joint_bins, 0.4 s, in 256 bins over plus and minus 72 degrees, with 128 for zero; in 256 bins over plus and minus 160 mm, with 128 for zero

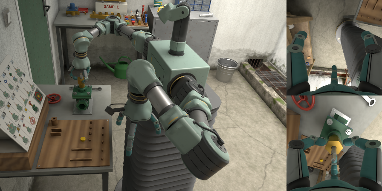R joints 93 73 -95 121 -126 105 29, 394 -374 182, 3 -2 -100, -97 23 -4, 49, tips 0 -32 133, 28 17 134, -28 16 134. L joints 119 68 -81 137 -105 134 -35, 278 298 366, 0 0 -100, 50 -87 0, 142, tips 0 82 147, 71 -41 147, -71 -41 147. Torso joints 413. Base. Camera 487 890 967, -29 -77 -57, -95 29 9

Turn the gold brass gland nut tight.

130 128 125 128 129 127 98 88 128 128 128 128 128 128 128 128 128 128 128 128 128 128 128 128 255 128 128 128 128 128 128 128 128 128 128 128 128 128
